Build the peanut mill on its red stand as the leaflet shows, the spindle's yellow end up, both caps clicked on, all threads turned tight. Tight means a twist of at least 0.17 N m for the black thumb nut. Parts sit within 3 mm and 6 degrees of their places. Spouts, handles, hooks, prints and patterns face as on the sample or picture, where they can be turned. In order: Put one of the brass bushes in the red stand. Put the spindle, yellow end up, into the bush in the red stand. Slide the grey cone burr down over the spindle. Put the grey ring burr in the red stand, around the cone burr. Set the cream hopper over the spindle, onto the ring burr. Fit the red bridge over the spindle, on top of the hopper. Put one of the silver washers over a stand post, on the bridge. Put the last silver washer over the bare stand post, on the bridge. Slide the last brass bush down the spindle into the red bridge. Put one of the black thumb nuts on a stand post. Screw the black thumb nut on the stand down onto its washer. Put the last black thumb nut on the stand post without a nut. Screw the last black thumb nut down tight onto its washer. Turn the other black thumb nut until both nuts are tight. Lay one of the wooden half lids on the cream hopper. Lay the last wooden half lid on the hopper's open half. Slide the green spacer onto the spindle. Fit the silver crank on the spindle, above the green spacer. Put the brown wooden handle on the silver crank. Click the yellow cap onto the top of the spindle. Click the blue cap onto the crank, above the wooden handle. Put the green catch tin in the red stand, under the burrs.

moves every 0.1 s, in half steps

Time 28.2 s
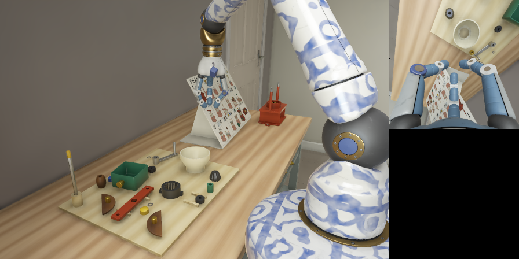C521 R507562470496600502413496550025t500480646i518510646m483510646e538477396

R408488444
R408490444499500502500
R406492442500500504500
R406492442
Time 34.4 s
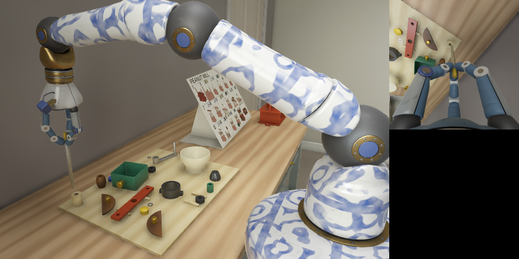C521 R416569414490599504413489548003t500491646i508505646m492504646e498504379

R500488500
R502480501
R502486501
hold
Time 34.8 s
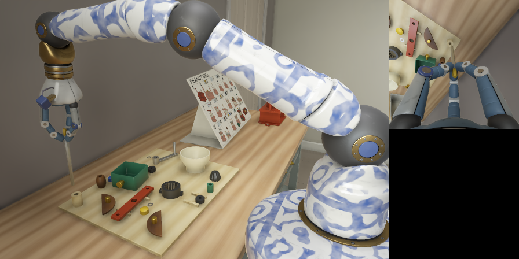C521 R416566414490599504413489548003t500491646i508505646m492504646e498504380

R500498500
hold
hold
hold
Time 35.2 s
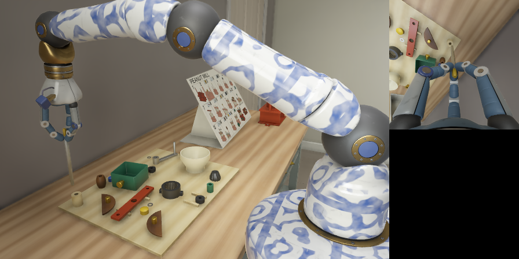C521 R416566414490599504413489548003t500491646i508505646m492504646e498504380

B500498500
B500493500
B500485500
B500477500
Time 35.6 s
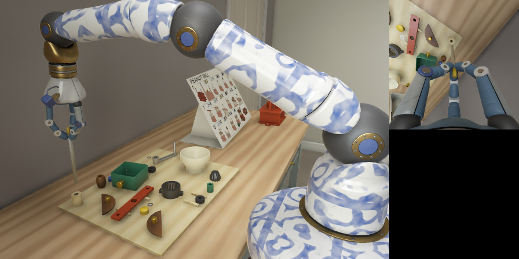C521 R418566418490599504413489548003t500491646i508505646m492504646e500504382

B500470500
B500463500
B500457500
B500452500
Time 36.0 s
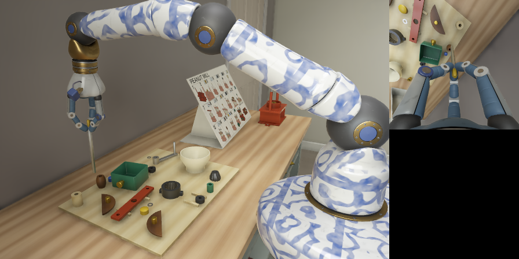C521 R427566433490599504413489548003t500491646i508505646m492504646e507504396

B501446500
B501444500
B500440501
B500439500
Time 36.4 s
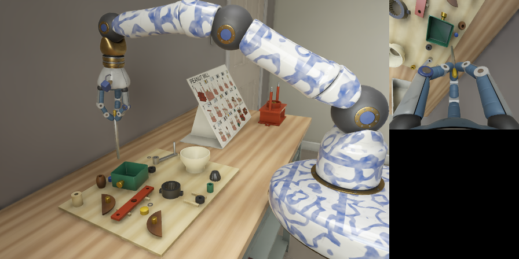C521 R439566455490599504413489548003t500491646i508505646m492504646e519504417

B500437500
R501500503 B501438500
B501439500
Rt500514492i484488488 B500441500
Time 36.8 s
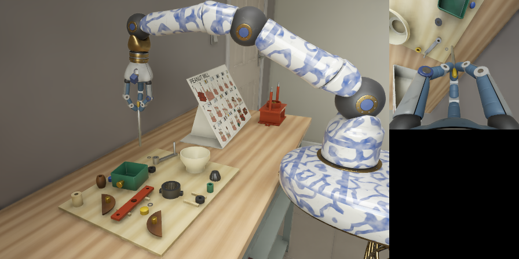C521 R453566479490599504413489548003t500491646i508505646m492504646e533504442

B500445500
B500448501
B500454501
B500459500
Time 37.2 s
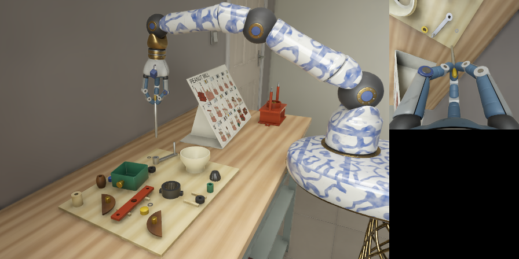C521 R464566498490599504413489548003t500490646i508505646m492504646e545504461

B500466500
B500472500
B500480500
B500488500
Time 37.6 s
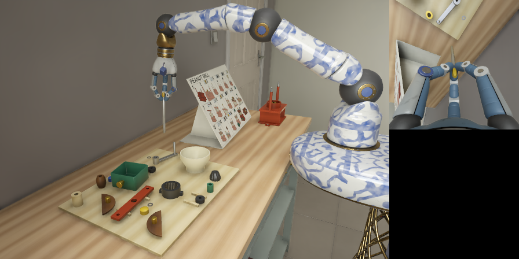C521 R469566507490599504413489548003t500490646i508505646m492504646e551504472

B500495500
hold
hold
R500488500
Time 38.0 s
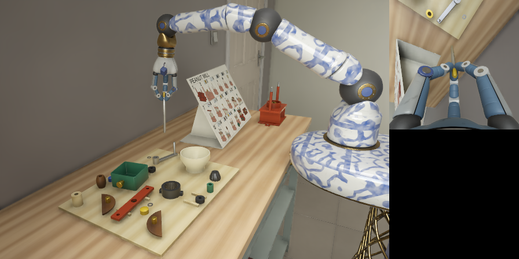C521 R469566508490599504413489548003t500490646i508505646m492504646e551504473

R502476501
R504462500
R510450497
R519434494500502500500
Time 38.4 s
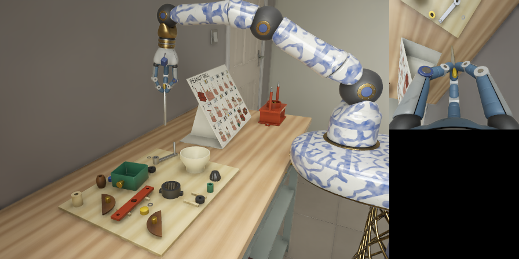C521 R470559507489599504413489548003t500490646i508505646m492504646e552503474

R529420492500504500500
R540408491500506500500
R549402495499506497500
R556402499499508497500
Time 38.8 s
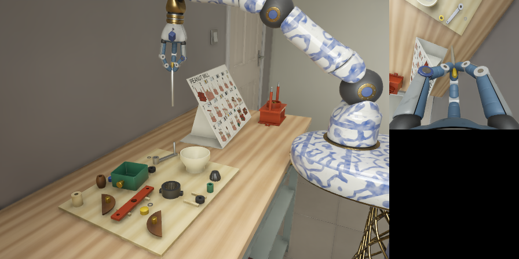C521 R478539506490599504415489551003t500490646i508505646m492504646e559494472

R561404503499508497500
R566406507500508500500
R570410513500508500500
R575416522499510497500
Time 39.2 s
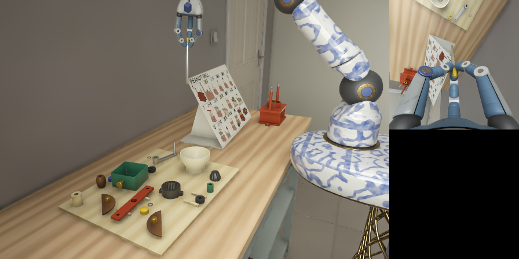C521 R495516508490599505419489557003t500490646i508505646m492504646e568484472

R574426530499510497500
R571442533499508497500
R567454531499508497500
R572462529501508498500
